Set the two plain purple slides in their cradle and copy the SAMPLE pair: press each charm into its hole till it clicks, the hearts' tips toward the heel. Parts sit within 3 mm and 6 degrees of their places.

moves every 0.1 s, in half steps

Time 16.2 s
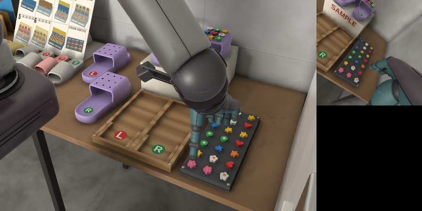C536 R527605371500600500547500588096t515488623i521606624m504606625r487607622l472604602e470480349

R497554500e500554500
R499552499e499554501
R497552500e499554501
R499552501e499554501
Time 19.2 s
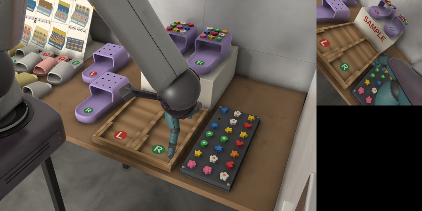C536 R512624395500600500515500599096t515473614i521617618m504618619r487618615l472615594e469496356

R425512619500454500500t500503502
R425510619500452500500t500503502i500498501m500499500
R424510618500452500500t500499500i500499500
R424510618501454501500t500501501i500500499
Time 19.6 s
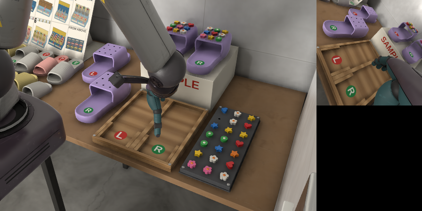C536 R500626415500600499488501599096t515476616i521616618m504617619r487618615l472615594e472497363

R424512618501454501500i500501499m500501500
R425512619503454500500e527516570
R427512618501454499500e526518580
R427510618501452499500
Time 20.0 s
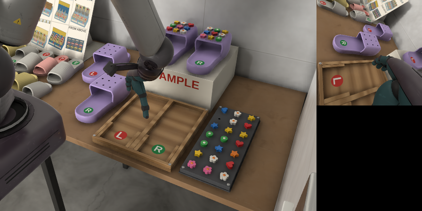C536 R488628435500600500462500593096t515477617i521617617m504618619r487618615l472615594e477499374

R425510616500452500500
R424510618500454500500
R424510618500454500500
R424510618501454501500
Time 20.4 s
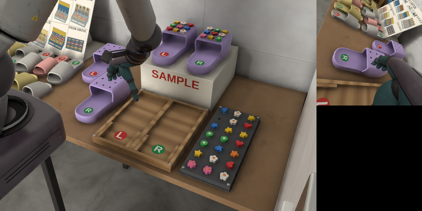C536 R476630455500600499439501579096t515477617i521617617m504618619r487618615l472615594e479503390

R425510616501454501500
R425512616501454501500
R428514614501454499500
R433516607501458499500
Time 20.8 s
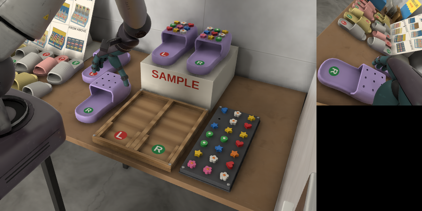C536 R464632475500600499420500560096t515477617i521617617m504618619r487618615l472615594e479509407

R445524587501466499500e481546589
R463534554500478500500
R481536526
hold
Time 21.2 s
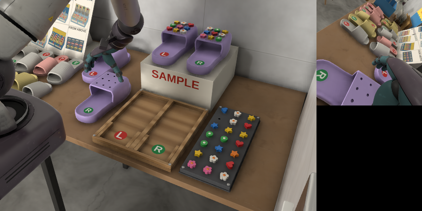C536 R457638484500600499413501549096t515477617i521617617m504618619r487618615l472615594e477516419

R500512500
R501502499503500500500
hold
hold
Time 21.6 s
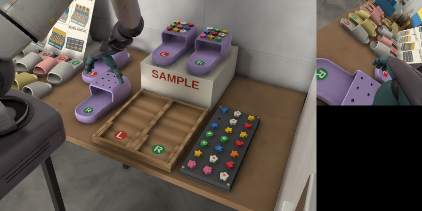C536 R458638484500600500413500549096t515477617i521617617m504618619r487618615l472615594e478518419

R503516497
R504534496
R504546496
R503548497
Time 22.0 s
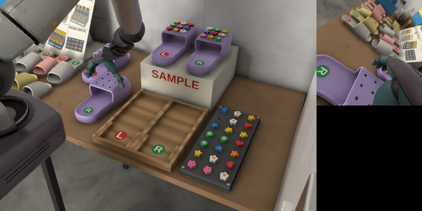C536 R458643484500600500413500549096t515477617i521617617m504618619r487618615l472615594e480521421

R501546499
R500542497
R500528497
R499514499
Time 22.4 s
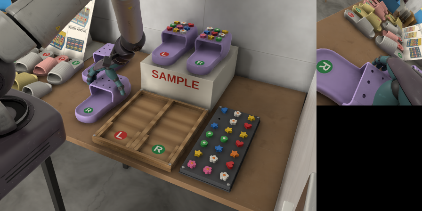C536 R458650484500600500413500549096t515477617i521617617m504618619r487618615l472615594e482527423

hold
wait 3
R500498497
R499498496
hold
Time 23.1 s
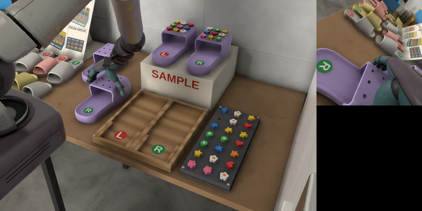C536 R458650484500600500413500549096t515477617i521617617m504618619r487618615l472615594e482527423

hold
hold
Rt500503502i500495503m500493504r500494504l500494504
Rt500512506i500489507m500487506r500488507l500489508
Rm500487506r500488506l500489508
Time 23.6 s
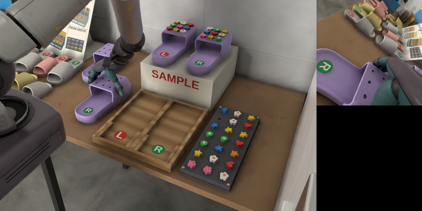C536 R458650484500600500413500549096t515480619i521613620m504612622r487613618l472610598e482527423

Ri500489505m500488503r500488503l500490507
Rt500503501i500499501m500496501r500489501l501492505
Rt500509503i500495502m500501500r500498501l500499501
Rt500520505i500494502m500501500
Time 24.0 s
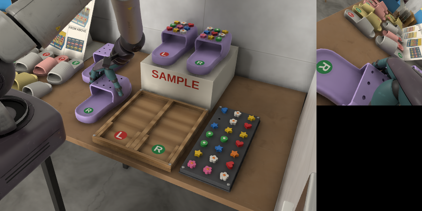C536 R458650484500600500413500549096t515484622i521608623m504605625r487603621l472600605e482527423

Rt500526505i500488503m500498500
Rt500520504i500490503
Rt499515503i500491502l500499500
R499500499r500497501
Rt499516504i500492503m500496501
Rt499518504
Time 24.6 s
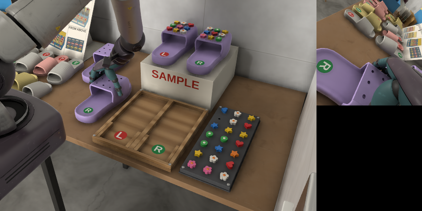C536 R458650484500600500413500549096t515487623i521606624m504606625r487605622l472600604e482527422

hold
Rt499520504i500489503r501499500l500501499
R499492499
R499476499
R499458499r500497501l499501500
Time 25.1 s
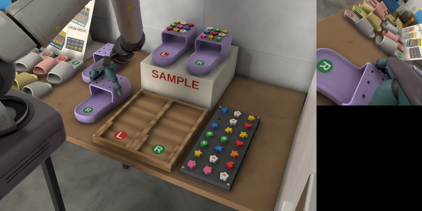C536 R458649484500600500413500549096t516488623i521606624m504606625r488605622l472600604e482526422

R499442496
R495442480t498520503i500490503m500495500
R487448454l500498501e484448466
R502462429
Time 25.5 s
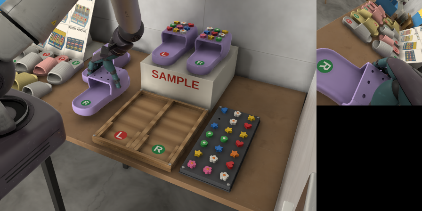C536 R457640481500600500413500549096t515489623i521607623m504606625r488605622l472601604e479518418

R537478414499498501500
R578490414
R605496419499498501500
R617498426500498500500
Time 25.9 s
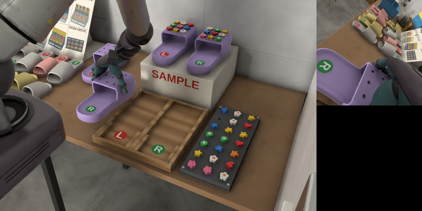C536 R467638468500600500412500548096t515489623i521607623m504606625r488605622l472601604e483514408

R620498429e530508456
R621498431500498500500
R621498433
R621500433499498499500
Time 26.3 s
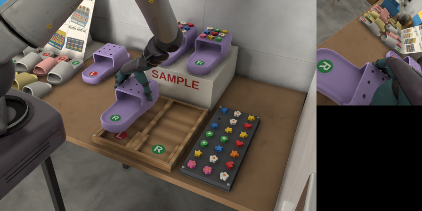C536 R487638457500600500412500547096t515489623i521607623m504606625r488605622l472601604e488516400

R620500435
R617498435499498499500
R610498439
R592504449500498500500
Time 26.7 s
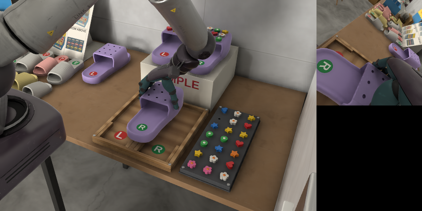C536 R507638446500600500411500546096t515489623i521607623m504606625r488605622l472601604e493520394

R566514463
R539516477
R517512489t499519503m501494501
hold
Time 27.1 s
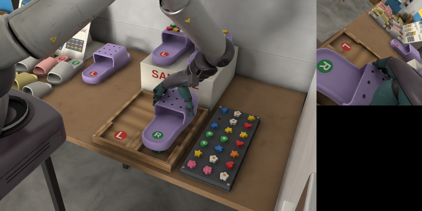C536 R515640441500600500411500546096t515489623i521607623m504606625r488605622l472601604e497524392

hold
hold
R496506498500500497500
R496516498
R497522497
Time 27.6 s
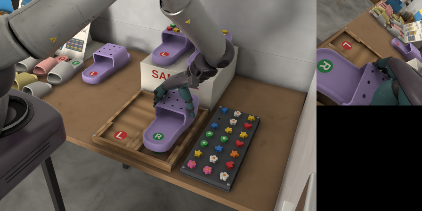C536 R516641441501600500411501546096t515489623i521607623m504606625r488605622l472601604e497525392

R497524497t498518503i499490503r500497500l501497501e507516510
R499522499
R497520500m500494501l500501500
R497516500
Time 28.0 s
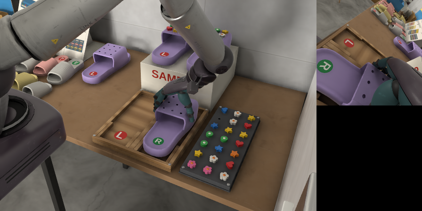C536 R516645441501600500411501546096t515489623i521607623m504606625r487605621l472601604e498527393

R497510500
R499506499i500490503r500496501l500499501
hold
hold
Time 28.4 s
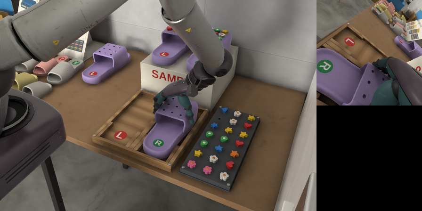C536 R516647441501600500411501546096t514489623i521607623m504606625r487605621l472602604e499529394

Rt500513503i500493502m500495501r500497501l500496502
Rt500504501i500498501m500498500r500499500l500499500
Rt500499500i500501499m500501500r500501500l500502499
Rt500498500i500504498m500504499r500504499
Rt500497499i500505497m500506498r500506498l500505497
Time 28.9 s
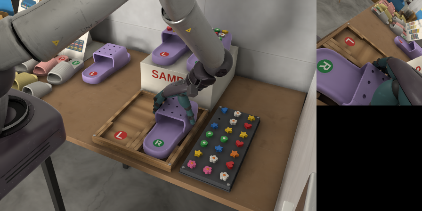C536 R516647441501600500411501546096t514485622i521610622m504608624r487608621l472602603e499529394

Rt500494497i500507496m500506497r500506498l500507495
Ri500503499m500502499r500503499
Rt501498498i500497501
Rm500498501r500499500l499502499
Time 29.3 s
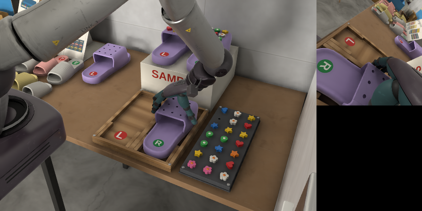C536 R516647441501600500411501546096t515481620i521612621m504612623r487612619l473606601e499529394

Rt500503500l499502499
Rt500502501i500499501l499502498
Rl500502498
Rt500501501l500502498
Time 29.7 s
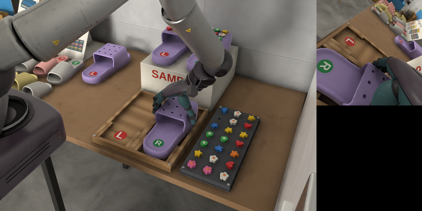C536 R516647441501600500411501546096t515483620i521610622m504610623r487611619l472606601e499529394

Rl500502499
hold
R499494499
R499488499l499502499
R497476500
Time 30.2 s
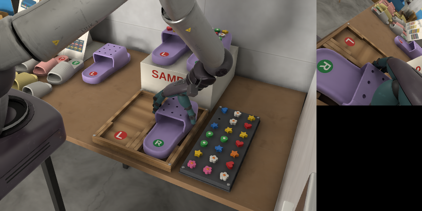C536 R516647441501600500411501546096t515484621i521610622m504610623r487611619l472608600e498528394

R497466500
R496450501500502500500t500499499i500501499m500501499r500501499l500501499
R496434504500504500500
R488414517500512500500
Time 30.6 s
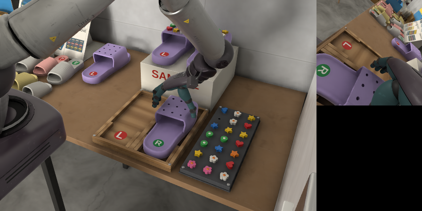C536 R516640441501600500411501547096t515483620i521610621m504611623r487611619l472607600e496523392

R479398533500524500500l499503498
R467392553499534501500
R457398571499542501500
R447418590497546503500l500500499
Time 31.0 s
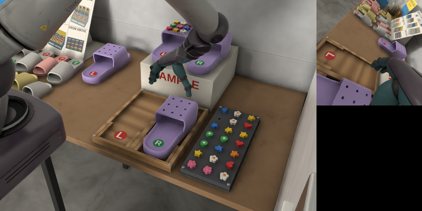C536 R511623449501600499420501560096t515483620i521611621m504611622r487612619l472610598e488512391

R438442604499546501500
R434464614500546503500e452468542
R429482618500546503500l499503498
R429492621500546503500
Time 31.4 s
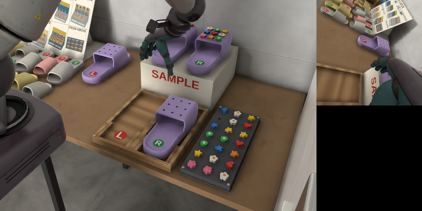C536 R501615467499600498439501579096t515483620i521611621m504611622r487612619l473607600e479505397

R427498621499546501500
R428498622500544500500l500500499
R428498622501544501500
R428498622501544501500
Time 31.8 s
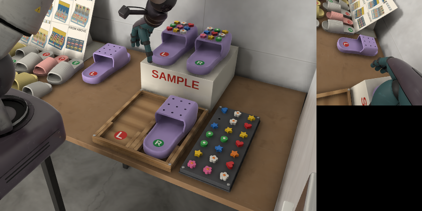C536 R489615487497600498462501592096t515483620i521611621m504611622r487612619l472608600e472504407

R428498622501546501500l499503498
R428498622501546501500
R428498622501544501500l499503498
R428500622501544501500l500500499
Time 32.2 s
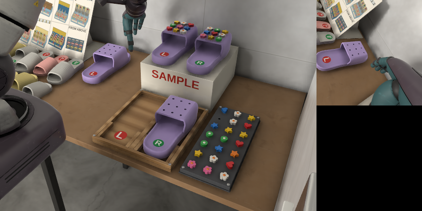C536 R477615508495600498487501599096t515483620i521611621m504611622r487612619l472610598e462505420

R429500624501544501500l500499501
R429506624501546501500
R429514621501546501500
R434532614503546500500
